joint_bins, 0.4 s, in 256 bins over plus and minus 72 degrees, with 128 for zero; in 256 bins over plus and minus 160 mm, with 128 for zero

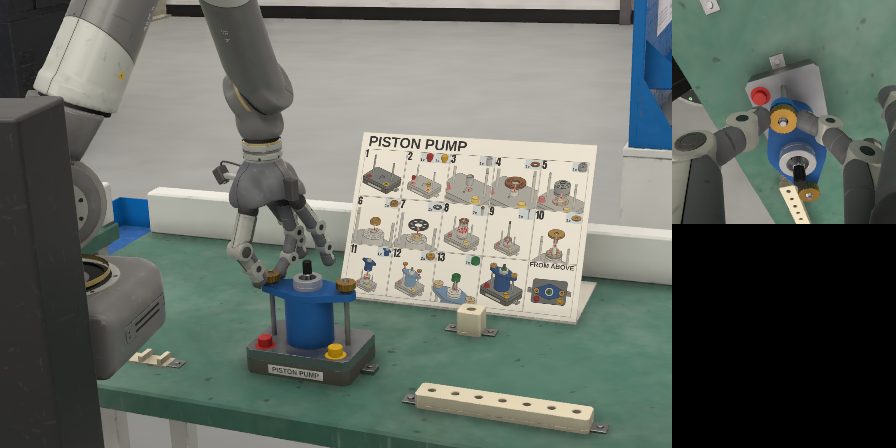R joints 51 23 36 127 -34 42 18, 450 -137 149, 0 0 -100, 88 -47 0, 22, tips 0 -25 175, 30 97 175, 0 21 177, -30 97 175. Torso joints 841. Base. Camera -1073 -658 745, 92 25 -31, 25 -97 -4

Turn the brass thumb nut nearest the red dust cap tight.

127 128 127 128 129 128 133 15 128 104 140 128 127 129 128 162 149 128 125 129 128 128 128 128
